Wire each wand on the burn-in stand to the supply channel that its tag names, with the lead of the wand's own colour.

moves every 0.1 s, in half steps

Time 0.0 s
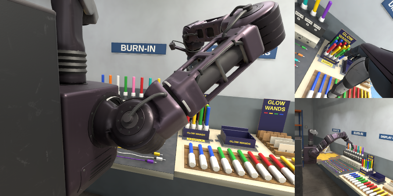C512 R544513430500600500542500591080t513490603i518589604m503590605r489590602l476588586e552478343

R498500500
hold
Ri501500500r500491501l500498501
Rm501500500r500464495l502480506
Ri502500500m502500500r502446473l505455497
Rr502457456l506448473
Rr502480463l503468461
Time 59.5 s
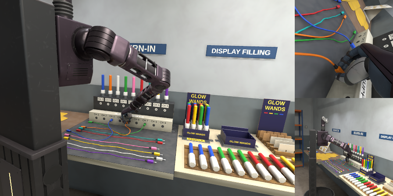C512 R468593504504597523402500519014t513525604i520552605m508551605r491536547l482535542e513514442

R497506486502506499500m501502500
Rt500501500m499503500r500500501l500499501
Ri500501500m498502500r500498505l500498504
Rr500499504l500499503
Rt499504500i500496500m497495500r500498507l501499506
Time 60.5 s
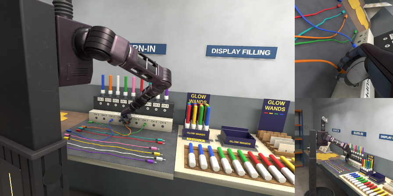C512 R468593503505597523402500521011t513524604i520547605m506548606r491533555l482533550e514514441

Ri500495500m500502500
Rt501517495i498493497m499491496
Rt504532486i496486492m499483491r500500498l500500498
Rt503527489i497488493m499486493l501500498
Rt504526489m499486492r500500497
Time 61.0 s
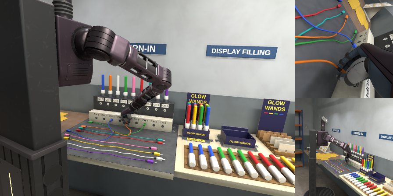C512 R468593503505597523402500521005t512527603i521543604m505547605r491533554l482533549e514514441

R498500501t504532484i495486493m499482490l501500498
R499500503t505535481i494485492m498481489r500500498
R502498508i494484492r500500498l500500498
R508496514t506538477i494480490m498477487r500500498l500500498
R511496519t507541472i493477487m498475484r500500498
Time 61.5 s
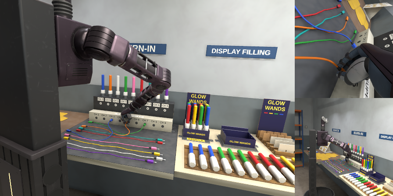C512 R468593503505597523402500521004t513529603i521544605m505547605r491533551l482533546e514514441

R513498523t507544467i492474485m497472481r500501498l500501498
R515498526t507544467i491474484m497471480r500501498
R516498528i491473484m496470480
Ri490472483m496469479r500501499l500501499
hold
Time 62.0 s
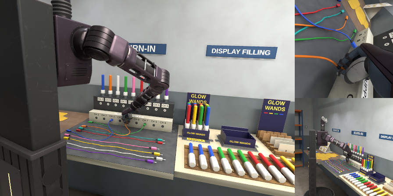C512 R469593505504597522402500520003t514532603i522546606m506549607r492534548l482534543e513516442

R511496519
hold
R509496516t506541471i490473485m496470480r500501500
R501498506t502527486i494485492m498482489r500500502l501499502
R498498501t499503499i497501498m499498496r500499505l501499504
Rt498492501i499510499m500506498l500499504
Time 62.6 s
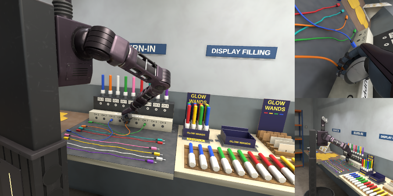C512 R469593504505597523402500521006t514531603i522548606m505551606r492534551l482534546e513515441

R500488500500504500500t498491501i498510499m500506498e508484502
R497468495502506499500t498491501i499509499m500505499r500500502e517464502
R497454483502512499500t499496501i498504500m500502500r500500502l500500501e528446496
R504452467500524500500t500499500i499500500l500500501e533432490
R513464458500534500500t501501500m500499500r500500502l500500501e536442475
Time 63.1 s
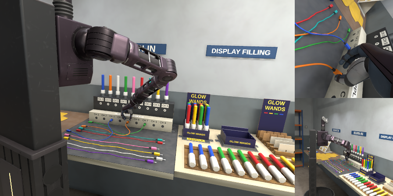C512 R470584500509597523406500534022t512522604i520557605m505556605r492534554l482533548e519504441

R526482460501538502500i500498500m500499500l500500501e535480452
R535496464502538503500t500501500
R543504466501538502500l501499502
R547506469501538502500
R548508468501538502500
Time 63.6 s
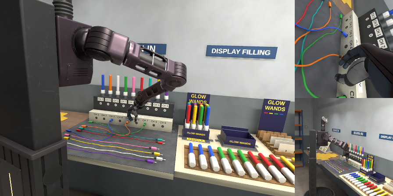C512 R481584490514597520423498564019t512523604i520555605m505556605r492534556l482532550e527507423

R547508469503538501500
R547506469502538499500
R547506469502538499500
R547506469503538501500
R547508469503538501500
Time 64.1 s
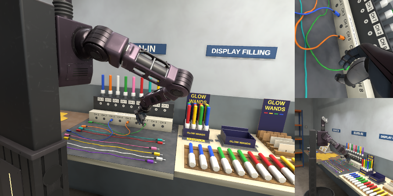C512 R495586482520597516450496587019t512523604i520555605m505556605r492534556l482532550e528514405

R547508469503536501500
R547508469503536501500
R547506469503538501500
R547506469502538499500
R547506469500538500500
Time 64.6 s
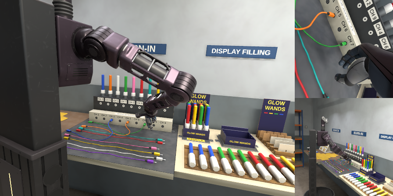C512 R508588473524597510482494598019t512523604i520555605m505556605r492534556l482532550e527516392

R547508469501538502500
R547508469503538501500
R546506471502536499500e500494479
R541506474502532499500
R532504479502526499500
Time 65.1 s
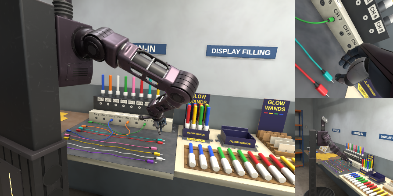C512 R519589466525597504512492599019t512523604i520555605m505556605r492534556l482532550e526515386

R522504485500518500500
R509502492500510500500
R503500498
hold
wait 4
R497498502
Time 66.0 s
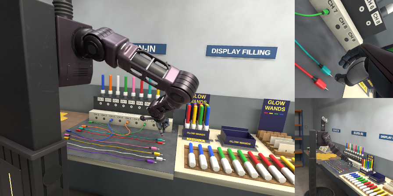C512 R523590464525597502521492597019t512523604i520555605m505556605r492534556l482532550e526515384

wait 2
R498500501
hold
R498502501
R494512501
R488524502
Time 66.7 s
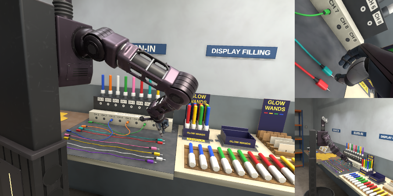C512 R522592464525597503521492597019t512523604i520555605m505556605r492534556l482532550e526516385

R486534503
R488536502
R489532501
R491526501
R496514500
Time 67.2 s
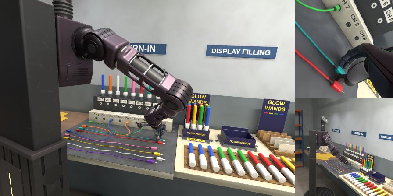C512 R519600464525597503521492597020t512523604i520555605m505556605r492534556l482532550e523522387

hold
Rt501504500i500497500m500496500
hold
Rt501505500i500496500m500495500
Rt501505500i500496500m500495500
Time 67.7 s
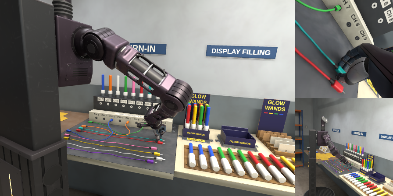C512 R519600464525597502521492597013t512526605i520552605m505551605r492534556l482532550e523523387

Rt501505500i500496500m500495500
Rt501506500i500496500m500495500
Rt501501500i500496501m500501500
Rt501506499i500499500m500498499
Rt502513496i499496498m499494497r500500498l500501498
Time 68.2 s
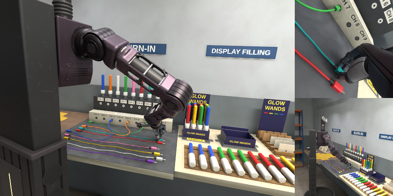C512 R519600464525597502521492597009t512527605i520549606m506549606r492534556l482532550e523523387

Rt503519493i499494496m499491496l500500498
Rt503520492i499492496m499491495r500500497l501500498
Ri499491497m500490496l501500498
Ri498491497r500500498
Rr500500498l500500498
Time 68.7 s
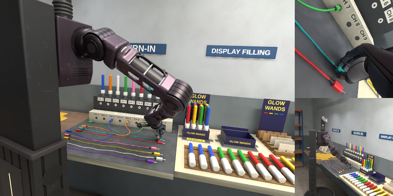C512 R519600464525597502521492597007t512529604i520548605m506548606r492534552l483533547e523523387

Rr500500498l500500498
R498498501
R498482501500494500500m498490495r500500498l500500498
R498462501499484498500t502514496i499494498m498492496r500500498
R491446505497474499500r500500498l500501498
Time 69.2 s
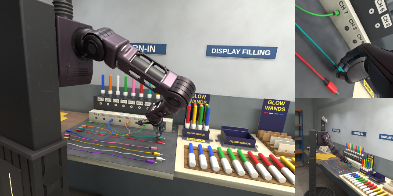C512 R519596464525597503516492598007t512529605i519549605m505548605r492534550l482533544e524520386

R478440510497466499500r500501498
R460450518497462499500t502515495
R444470527497460499500l500501499
R432486534498460501500t501514495m500493497r499501499e505500534
R424494537498460501500e502508543
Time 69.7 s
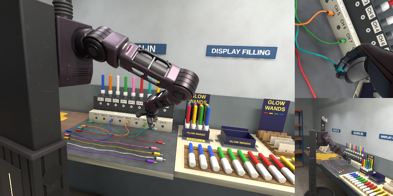C512 R506586471523597511478495597007t512528605i519549605m505548605r492535547l482535543e528514389

R422498538499462498500e499512547
R424498537499462498500
R422496538497460499500
R422496538497460499500
R422496538497460499500
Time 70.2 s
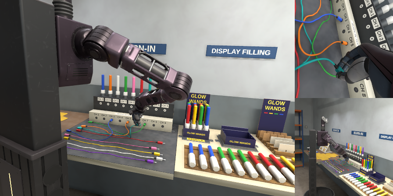C512 R487585480520597516448497585007t512528605i519549605m505548606r491535547l482535543e527517404

R423496539498460501500
R425496538498462501500
R422496538497462499500
R424496537499462498500
R424496537499460498500
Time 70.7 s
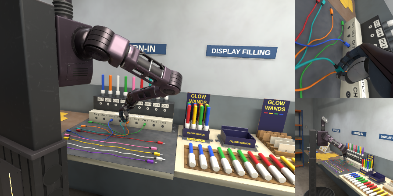C512 R467584490514597521421498561007t512528605i519549605m505548606r491535547l482535543e523516424

R428500539497460499500e468470597
R437508539497460499500
R454520536497462499500t501515495r500501500
R473530534497464499500t502517494i499492497m500491496e453464580
R491530533499472498500t502519493m499490495e461496548
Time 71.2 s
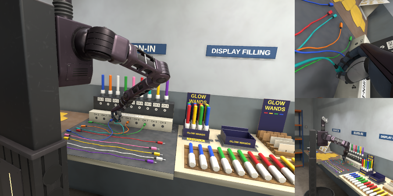C512 R453589501507597523404501527007t512528605i520548605m506548606r491536547l482535543e512507448

R500528528500478500500
R500522512498486501500t502518493
R499508503501494502500t502519493m500490495
R497500499t502516495i499494498m500492496
Rt502514496m500493497
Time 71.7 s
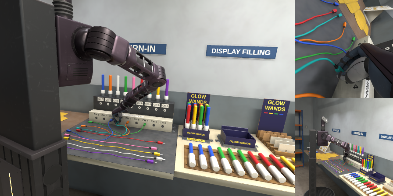C512 R453593504504597523402500519007t511528605i520548605m505548605r491536547l482535543e508512449

hold
hold
hold
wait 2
R498498504t502516494m500492496
R499498510501500497500t502517494i498493497m500491496
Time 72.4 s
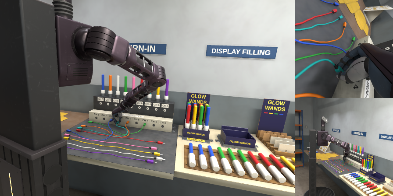C512 R454592504504597523402500519007t511528605i520548605m505548606r491536547l482535543e508512449

R501498513
R501498513
hold
hold
Rt502519493i499492497m499490495
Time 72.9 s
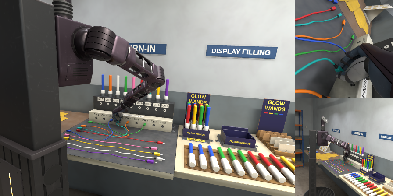C512 R454592507505597523402501519007t512529605i519548605m506548606r491536547l482535543e507513450

Rt501517494m499491496
R499500503t502521491i499491496m499489494
R500500507t503525490i498489496m499487494
R500500512t503526489m498487493
Ri498488495
hold
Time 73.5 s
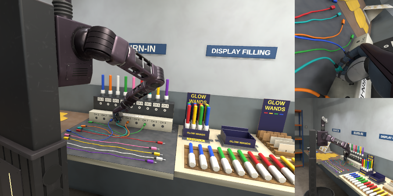C512 R454592508505597523402501519006t513529605i520549605m502548605r491536547l482535543e507513450

R500500504t502525489m502486493
hold
Rt500520492i497491496m501489494
R497500499t499507498i499497499m497495498
R495500496t499499500i500501500m496500500
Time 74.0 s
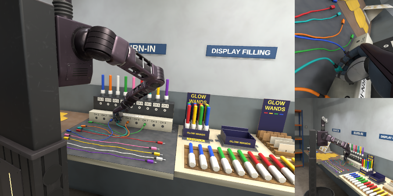C512 R454592508505597523402501519007t513529605i520549605m504548605r491536547l482535543e507513450

R498500497t500497500i501503500m497503500
R499502494500502500500t500496500i500505500m497505500
R496506489t500496499i500506500m500506499r500500501l500500502
R494506485498504501500t500498499i499503500m502504499r500498505l500499503
R496504489m502502500r500499504l501498505
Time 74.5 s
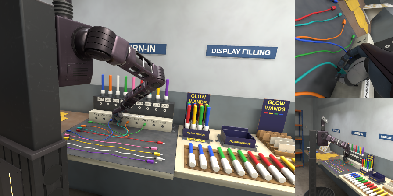C512 R454593506505597523402500521018t512523604i520554605m503554605r491535550l482534545e508513450

Rm502500500r500497504l500499503
Rt500501500m502500500r500498503
R497500499t500504500i500496500m502496500r500500504l500500503
Rr500501503
Rt500504500i500496500m501496500
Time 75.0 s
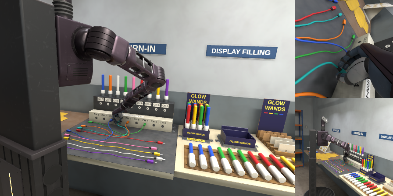C512 R454593505505597523402500521012t513526604i520551605m505551605r491534555l482533549e508513449

Rt500504500i500496500m500495500
Rt500502500i500496500m500495500
Rt500499500i500496500m499500500
Ri500496500m500501499
Rt500499500i500496500
